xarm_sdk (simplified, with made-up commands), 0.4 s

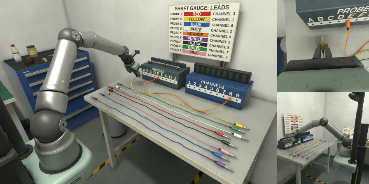R 717 224 81, 50 0 -87, 0 -100 0, 12. Base. Camera -68 -597 557, 60 64 -47, 70 -71 -7
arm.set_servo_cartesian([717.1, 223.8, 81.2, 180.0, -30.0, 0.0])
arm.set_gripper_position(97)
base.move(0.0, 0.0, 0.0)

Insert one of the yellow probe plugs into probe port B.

arm.set_servo_cartesian([751.9, 223.5, 66.1, 180.0, -30.0, 0.0])
arm.set_gripper_position(3)
base.move(0.1, 0.0, 0.0)
